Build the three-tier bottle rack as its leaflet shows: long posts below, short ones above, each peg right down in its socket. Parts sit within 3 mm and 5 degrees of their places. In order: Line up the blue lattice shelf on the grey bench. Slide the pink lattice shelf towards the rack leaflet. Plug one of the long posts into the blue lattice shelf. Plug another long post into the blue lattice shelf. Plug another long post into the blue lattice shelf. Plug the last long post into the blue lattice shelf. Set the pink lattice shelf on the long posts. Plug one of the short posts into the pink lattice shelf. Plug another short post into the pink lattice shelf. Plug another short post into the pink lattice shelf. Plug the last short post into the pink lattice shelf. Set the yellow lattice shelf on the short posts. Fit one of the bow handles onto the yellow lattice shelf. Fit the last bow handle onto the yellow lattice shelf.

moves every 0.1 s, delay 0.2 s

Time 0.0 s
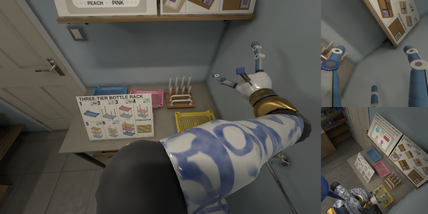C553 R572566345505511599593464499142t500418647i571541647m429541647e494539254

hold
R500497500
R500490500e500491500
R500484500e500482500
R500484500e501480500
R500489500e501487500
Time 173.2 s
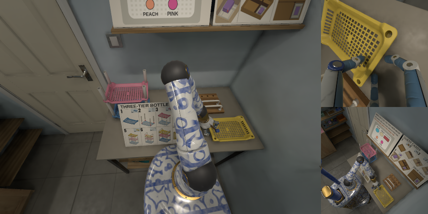C553 R584689347550587503414550494054t500465646i530518647m470517646e512564333

hold
R500502500
R501504499500499500500
R501505500
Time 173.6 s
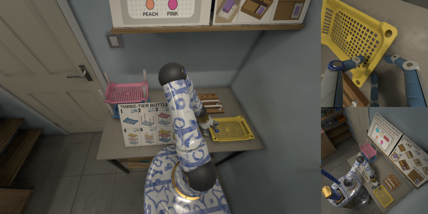C553 R584689347550587504414550494054t500465646i530518647m470517646e509566334

R500505500
R500505500501500500500
R500505500
R500499500500500500500
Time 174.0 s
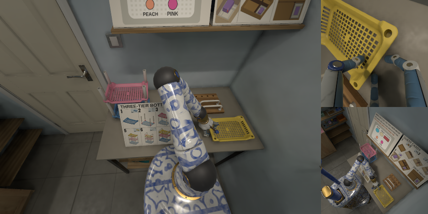C553 R584692347550587504414550493054t500465646i530518647m470517646e504572336

hold
hold
hold
R500500500
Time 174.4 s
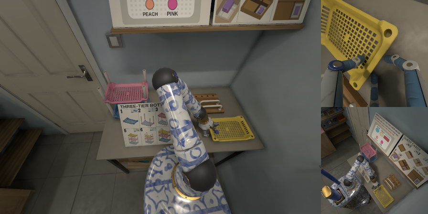C553 R584692347550587504414550493053t500465646i530517647m470517646e503573337

hold
Rt500501500i499499500m501500500
R500499500t500504500i496498500m504498500
R501498501
Rt500504500i496498500m504498500
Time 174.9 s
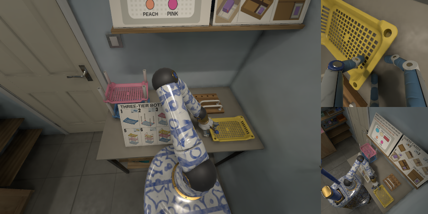C553 R584692347550587504414550493052t500465646i530517647m470517646e503573337

R501500500t500504500i496498500m504498500
R501500500t500504500i496498500m504498500
R502500500t500504500i496498500m504498500
Rt500504500i496498500m504498500
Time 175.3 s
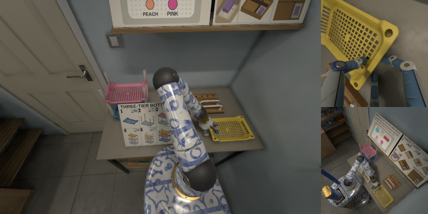C553 R584691347550587504414550493041t500471646i525514647m475514646e504573336

R501500500t500504500i496497500m504498500
R501501500t500504500i496497500m504498500
R502501500t500504500i496497500m504498500
Rt500504500i496498500m504498500
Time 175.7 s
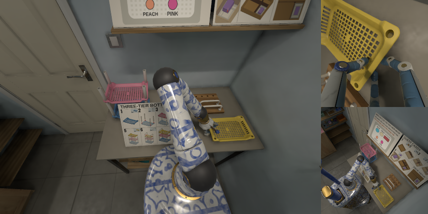C553 R585691348550587504414550493031t500476646i520511647m480512646e504573337

R501500500t500504500i496498500m504498500
R502500500t500504500i495498500m504498500
Rt500504500i495498500m504498500
R501500500t500504500i495497500m504497500
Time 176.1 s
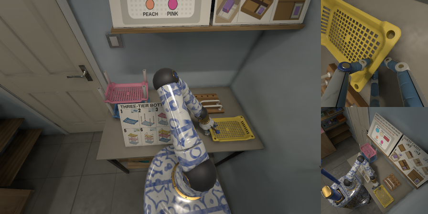C553 R586692348550587504414550493020t500481646i515509647m484509646e504574337

R501500500t500504500i495497500m504497500
Rt500504500i495497500m504497500
R501500500t500502500i495497499m504497500
Rt500499500i494496499m505497500
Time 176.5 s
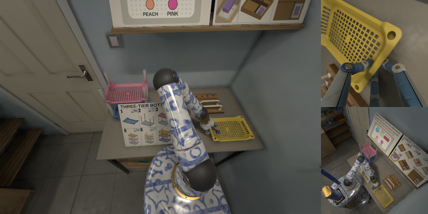C553 R586692348550587504414550493010t500486647i510506647m489507647e504574338

Ri499498499m505497499
Rm506497499
Rt500509496i490494494m509495494
Rt500518491i479488485m519489485
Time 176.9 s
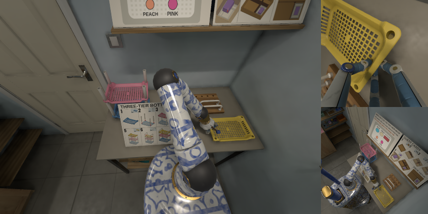C553 R586692348550587504414550493006t500484647i507504647m492505647e504575338

Rt500525485i471483475m527484475
R500499500t500524485i472484476
R499493500500500498500m526486478
R499485500500500495500m525487479
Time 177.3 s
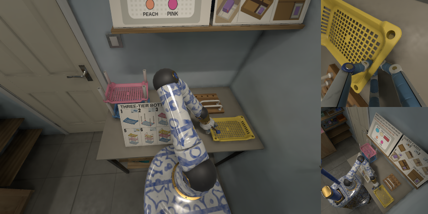C553 R586692348550586504414550493000t500487646i505501645m495501644e504575338

R499478499500500492500
R499475499500500491500i473487478m526488479
R500477500501500492500
R500481500501501492500
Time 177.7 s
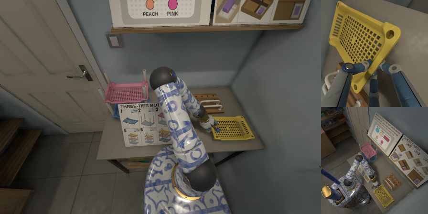C553 R586684348558581505419558493000t500487646i505501645m495500644e501570334

R499488500t500523486
R500494500500500497500
hold
hold
